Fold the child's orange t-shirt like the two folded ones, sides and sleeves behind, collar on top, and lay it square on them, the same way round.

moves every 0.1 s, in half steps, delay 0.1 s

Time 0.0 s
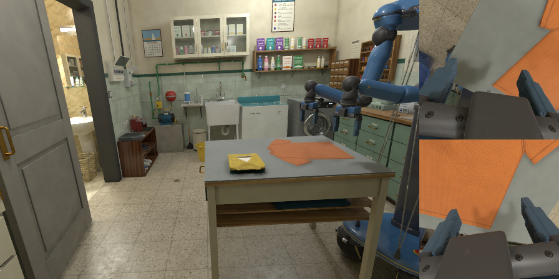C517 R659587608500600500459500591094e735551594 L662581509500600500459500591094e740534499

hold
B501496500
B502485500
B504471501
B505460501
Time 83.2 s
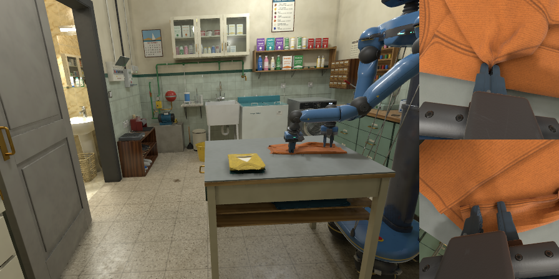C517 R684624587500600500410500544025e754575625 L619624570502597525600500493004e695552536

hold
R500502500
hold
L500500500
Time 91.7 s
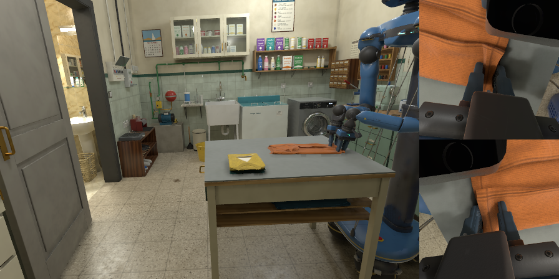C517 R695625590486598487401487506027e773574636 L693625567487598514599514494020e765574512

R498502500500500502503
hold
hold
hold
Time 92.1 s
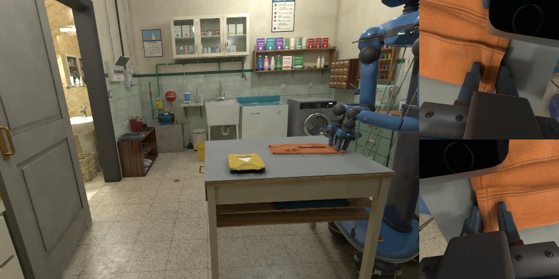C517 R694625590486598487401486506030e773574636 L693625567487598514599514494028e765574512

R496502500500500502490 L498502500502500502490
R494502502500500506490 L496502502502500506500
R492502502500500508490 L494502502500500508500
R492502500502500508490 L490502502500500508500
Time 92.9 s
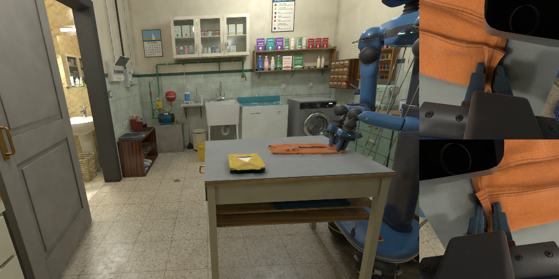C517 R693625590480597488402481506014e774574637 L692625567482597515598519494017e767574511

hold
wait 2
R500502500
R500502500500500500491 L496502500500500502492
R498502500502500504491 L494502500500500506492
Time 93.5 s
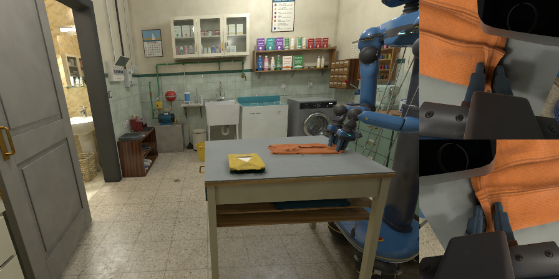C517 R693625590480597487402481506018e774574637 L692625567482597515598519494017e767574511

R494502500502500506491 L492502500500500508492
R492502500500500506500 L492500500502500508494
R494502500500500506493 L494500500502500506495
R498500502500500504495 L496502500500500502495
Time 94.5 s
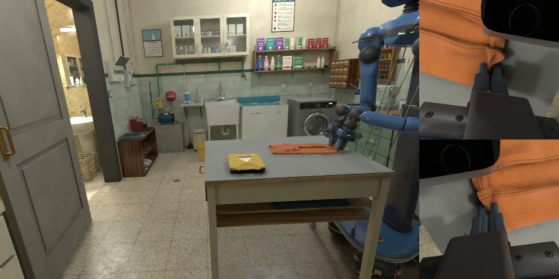C517 R692625590474596487403475506006e776573638 L690625567477596516597524494007e768573510

R502496502 L500494500500500502500
R502488502500500502500 L502486500500500504500
R504480500502500508500 L502478500500500508500
R506472498502500512500 L504472500502500512500
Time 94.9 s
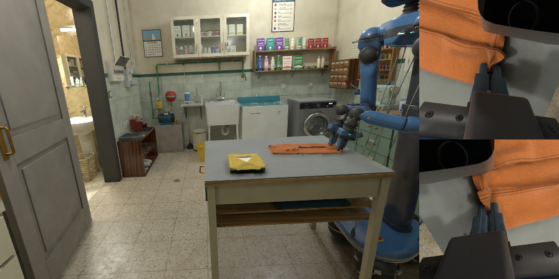C517 R692622590471595488404471506006e777573639 L691621567473595516596528494007e769573509

R508466500502500514500 L508466500502500514500
R512462500500500514500 L512462500502500514500
R516460498500500514500 L516460498500500514500
R518458498502500514500 L520460498500500514500
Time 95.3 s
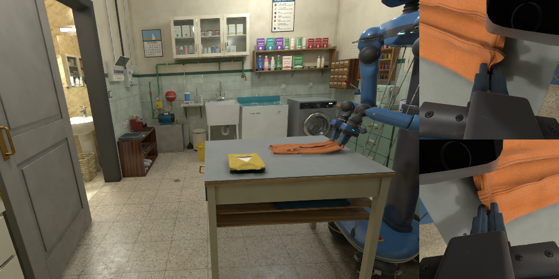C517 R695614590462592488407463506006e781571644 L693614567464592516593537494007e772571503

R522460498502498514500 L524460498502500514500
R526466498500498512500 L526466498502500512500
R518480498500500508500 L516480498502502508500
hold
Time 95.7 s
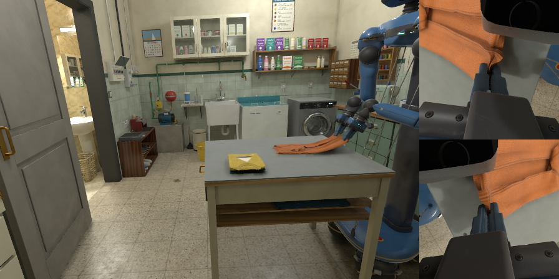C517 R699607590454588488411455506006e783569651 L698607566456588517589545494007e774569496

L500500500
hold
hold
hold
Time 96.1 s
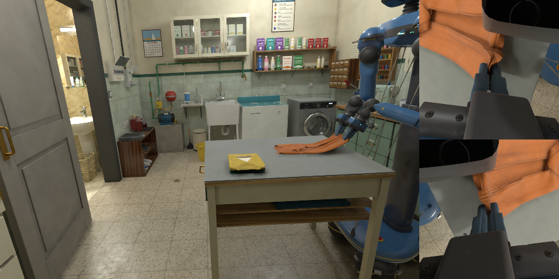C517 R699607590454588489411455506006e783569651 L698607566456588517589545494007e774569496

hold
hold
hold
hold
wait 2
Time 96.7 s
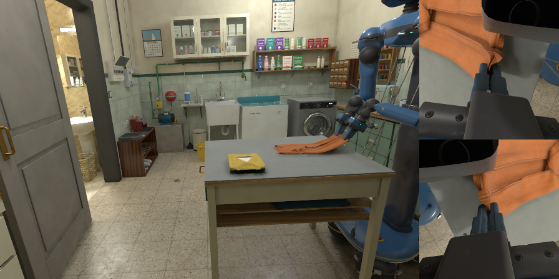C517 R699607590454588489411455506006e783569651 L698607566456588517589545494007e774569496

hold
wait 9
R512486498 L512486498
R522472498 L522472498
R526466498 L526466498
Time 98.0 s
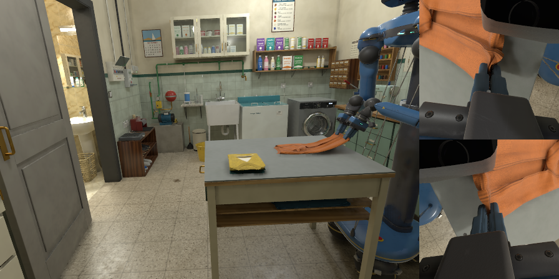C517 R702604590454588489411455506006e783569653 L700604566456588517589545494007e774569494

R524466498 L524466498
R520466498 L520466498
R518466498 L518466498
R512468498 L514468498498500500500
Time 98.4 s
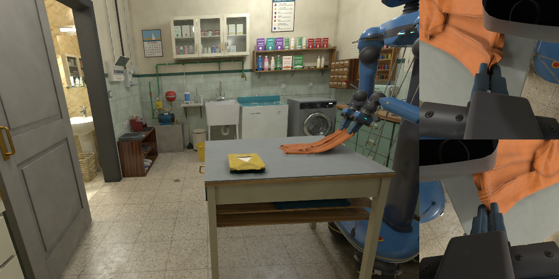C517 R706597589454588489411455506006e781568656 L705597566456588518589545494007e772568491

R508470498 L508470500
R502474500 L502474500
R500478500 L500478500
R500486500 L498486500
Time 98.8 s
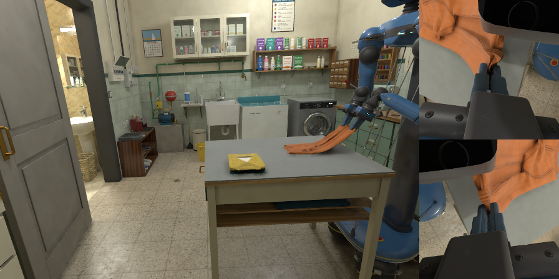C517 R707591589454588489411455506006e780569655 L706591566456588517589545494007e770569493

hold
L500500500
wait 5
R500494500e500494500 L500492500e500492498
R500478500e500478500 L500478500e500478498
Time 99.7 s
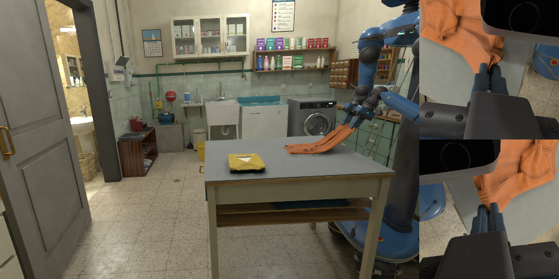C517 R707590589454588489411455506006e779569654 L706591566456588517589545494007e770569493

R500462500e500464500 L500462500e500464500
R500454500e498460498 L500454500e500458500
R500454500e498460498 L500454500e500458500
R500462500e502458502 L500464500e500458496
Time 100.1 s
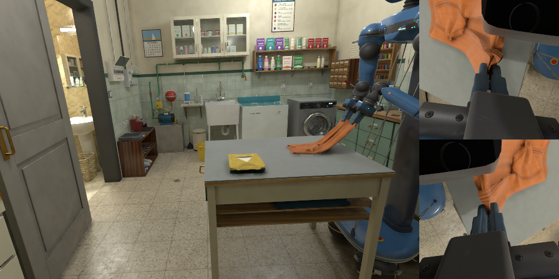C517 R707582589454588489411455506006e779561654 L706582566456588517589545494007e770560494

R500478500e502470504 L500478500e502470496
hold
hold
hold
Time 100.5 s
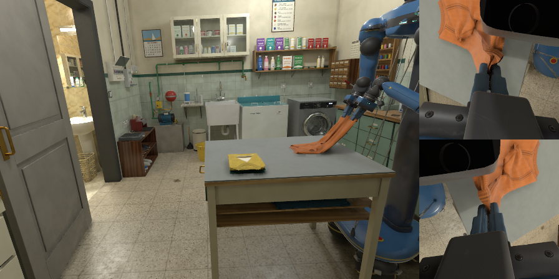C517 R707578589454588489411455506006e780557654 L706578566456588517589545494007e770557493

hold
hold
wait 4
R490500502 L490500500
R478500504 L480500502500498502500
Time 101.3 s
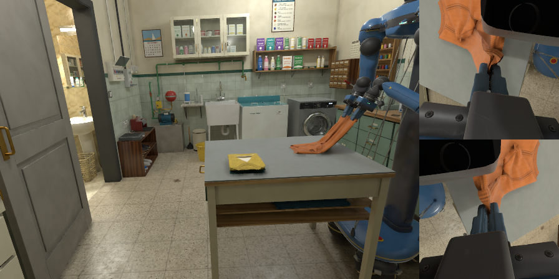C517 R707578589454588489411455506006e780557654 L705578566456588517589545494007e770557494

R468500503502500498500 L468500503500498500500
R460500503 L460502503500500496500
R454504503500502496500 L454504503500500496500
R450506503498502494500 L450504503500500496500
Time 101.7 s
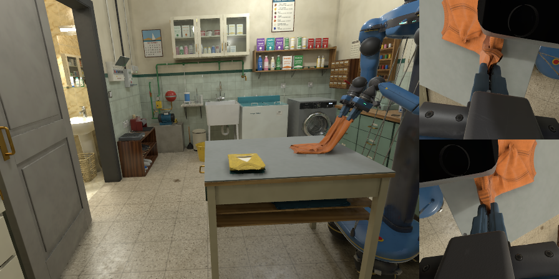C517 R699578590456589489410456505006e778559645 L698578566458589517590544495007e770559502

R446508505500500494500 L446506505500500494500
R444510505500500494500 L444510505500500492500
R444512505500500492500 L442512505498500492500
R444512507500500490500 L444512505498500492500
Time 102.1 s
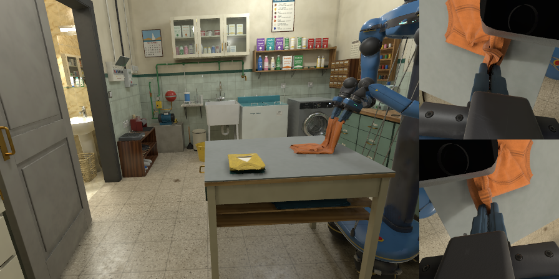C517 R686581591461592489408462506006e770562635 L684581567463592516592538494007e763562513

R444514505498500490500 L444514505498500490500
R444516505498500488500 L444516503498500488500
R444520505500500486500 L444518505500500488500
R446524505500500486500 L444522505500500486500
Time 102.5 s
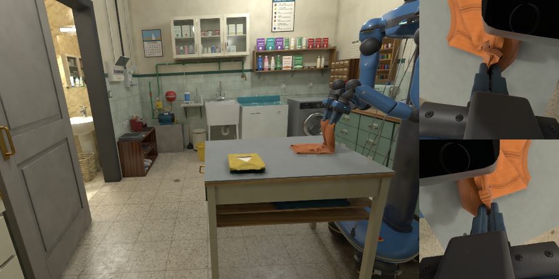C517 R673585592471595488404471506006e757563628 L672585568472595516595530494007e751563522

R446526505498500486500 L446526505498500484500
R448528505498500484500 L448528505498500484500
R452530505498500482500 L452530503498500484500
R454534505498500482500 L454534503498500482500
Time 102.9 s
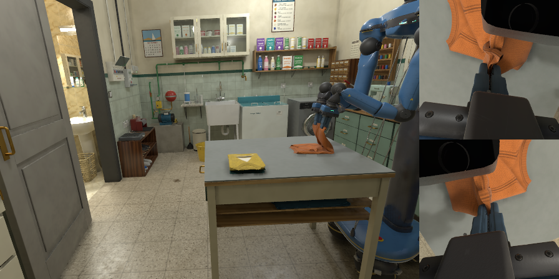C517 R663590593481597487402482506006e744561624 L662590569482597515598519494007e738561528

R456536503500500482500 L456536503498500482500
R456538503500500482500 L456538503498500482500
R460540503498500484500 L458540503498500482500
R462544505498500484500 L462542503498500484500
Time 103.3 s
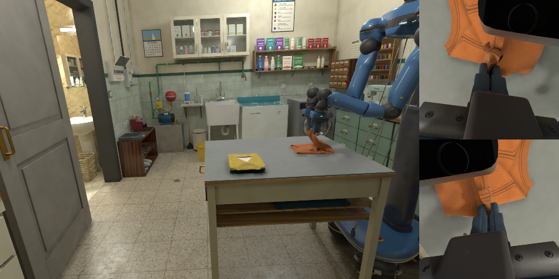C517 R653599593495599487400496506006e730558621 L652599570496599514600505494007e724557533

R466544505498500482500 L466544503498500484500
R468542503498502482500 L470544504498500482500
R472542502500502484500 L472542502500500484500
R474540502500500486500 L474538502500500486500
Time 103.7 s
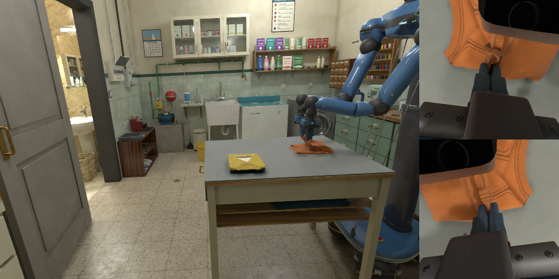C517 R646609594508599486401509507006e717552620 L644609571510599513599491493007e712552536

R478536502498500488500 L478536502498498488500
R482532502498500488500 L482532502498500488500
R488530502500500490500 L486528500498500490500
R492524502500500492500 L490522500500500492500
